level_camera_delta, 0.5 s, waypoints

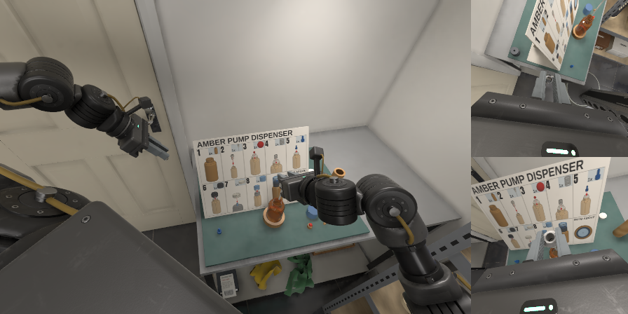R 148 471 377, -23 60 77, 96 0 28, 22. L -211 424 430, 53 83 16, 29 0 -96, 15. Base. Head 33 46. Camera 738, 0 72 70, 100 0 0

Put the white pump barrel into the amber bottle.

R496566498500500500490 L500500500500500500493 B500500500
